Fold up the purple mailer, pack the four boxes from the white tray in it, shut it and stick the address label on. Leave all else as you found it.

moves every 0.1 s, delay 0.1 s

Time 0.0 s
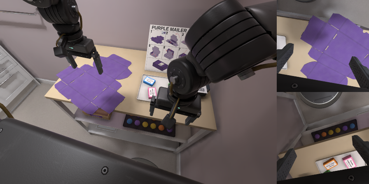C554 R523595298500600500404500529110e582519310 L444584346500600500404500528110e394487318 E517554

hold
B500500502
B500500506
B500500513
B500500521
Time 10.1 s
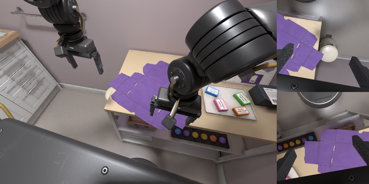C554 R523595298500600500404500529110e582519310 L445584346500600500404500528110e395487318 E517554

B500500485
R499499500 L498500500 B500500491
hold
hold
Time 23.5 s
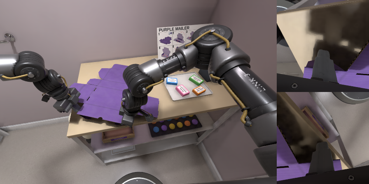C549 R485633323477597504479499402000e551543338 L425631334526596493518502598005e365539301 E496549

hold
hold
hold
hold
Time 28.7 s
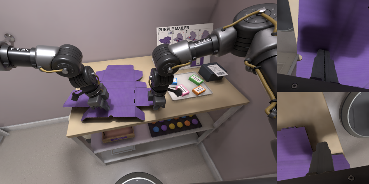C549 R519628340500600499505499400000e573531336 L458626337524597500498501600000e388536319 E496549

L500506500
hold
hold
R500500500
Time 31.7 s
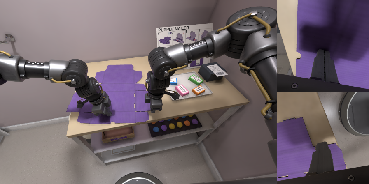C549 R516634337500600499503499400000e569536338 L458639338524597500498500600000e388547321 E496549

R499525500
R498516501
R497509501
R495504501
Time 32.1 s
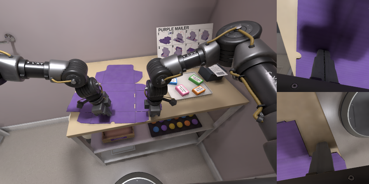C549 R515640337501600499503499400000e567541339 L458639338524597500498500600000e388547321 E496549

R492503501
R489503501500500500500
R488503500
R491503500
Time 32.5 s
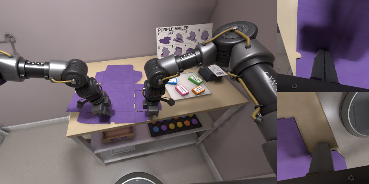C549 R513640337501600500502500400000e565541339 L458639338524597500498500600000e388547321 E496549

hold
hold
R494501501492500501500
R494499501484500501500e498502500
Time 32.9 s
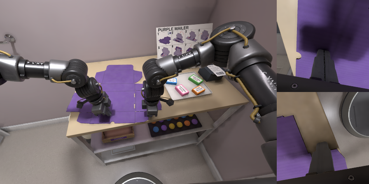C549 R513640337502600500502500400000e563541339 L457639338523597500498500600000e388547321 E496549

R494498501479501501500e498503501
R494498501479500501500e493506501
R494497501479500501500e488507501
R494496501480500502500
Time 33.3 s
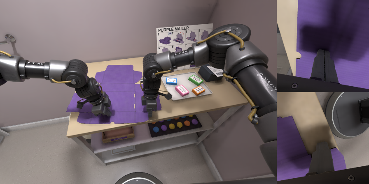C549 R512640337503595470502470405000e561544339 L457639338523597500498500600000e388547321 E496549

R494493501487501502500
R494492501494501502500
R493488501499501503500
R492485501500502506500
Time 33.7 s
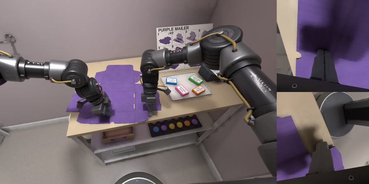C549 R512638337503591459501459409000e558544339 L457640338523597500498500600000e388547321 E496549

R488483500502503510500
R483483500504505513500
R479484500507506516500
R476486500510506517500
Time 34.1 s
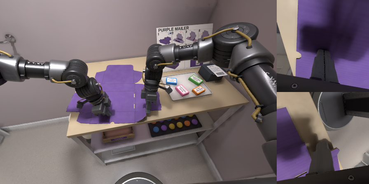C549 R507631336487592464502464407000e569542339 L458640338523597500498500600000e388547321 E496549

R473491500513505517500
R471496500514504515500
R471500500515502510500
R473503501515501504500e487499502
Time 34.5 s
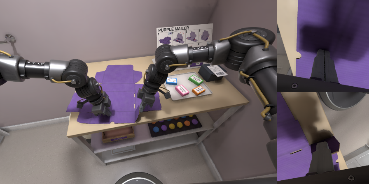C549 R497628336467593482502482402000e577545338 L458640338523597500498500600000e388547321 E496549

R474507501515500497500
R475511501513499493500
R475516500509499489500
R477520500504500488500
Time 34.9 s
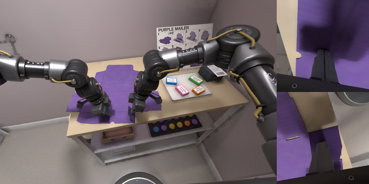C549 R487632336474597498503499400000e562543339 L458639338524597500498500600000e388547321 E496549

R483521500501500489500
R490519501500500491500
R497513501
hold
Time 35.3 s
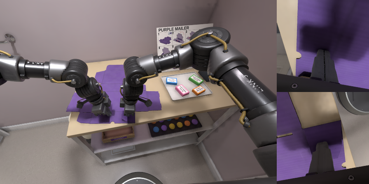C549 R482638336487599499502500400000e548545338 L458639338524597500498500600000e389547321 E496549

R501502501
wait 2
R501504501 L502505500
R501505501 L500501499
R501506501 L491491498499500501500
L479480496499500503500e488479492
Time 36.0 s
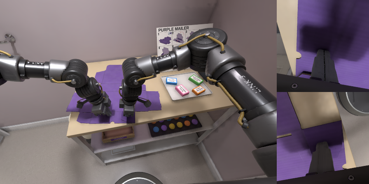C549 R482638336486599499502500400000e547545338 L458639338524597500498500600000e388547321 E496549

R501506501500500499500 L459476496500500506500e478473485
L444482495500501508500e470476479
L432490496499500510500e467484476
L429494497499500510500e467485474
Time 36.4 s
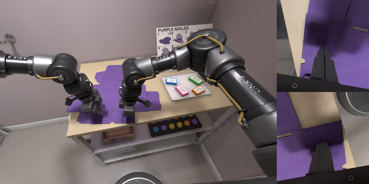C549 R482638336486599499502500400000e547545338 L441632336516599500498500600000e377537313 E496549

L430497497499500510500
L436501497500500510500
L454512499500500507500
L473524500500500505500
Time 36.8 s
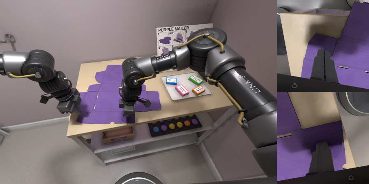C549 R482639336487599499502500400000e547545338 L416631334503600500498500600000e367535304 E496549

L489527501
L498523501
L502515501
L503510501
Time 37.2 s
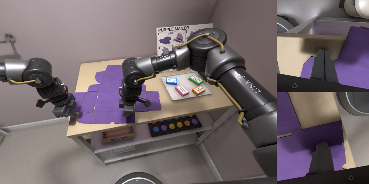C549 R482639336486599499502500400000e547545338 L411640334500600500498500600000e367541305 E496549

L505504501
L507503501
L510503501
L511503501
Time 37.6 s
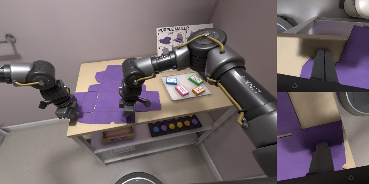C549 R482639336487599500502500400000e547545339 L413641334500600500498500600000e369541307 E496549

hold
hold
L509503502499501498500
hold
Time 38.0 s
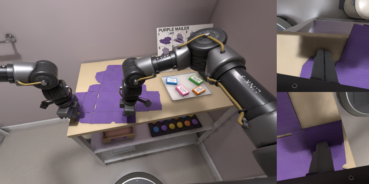C549 R483639336487599500502500400000e548545339 L413641334498600500497500600000e370541308 E496549

hold
hold
L508501502492501497500
L508499501484500497500e516497513
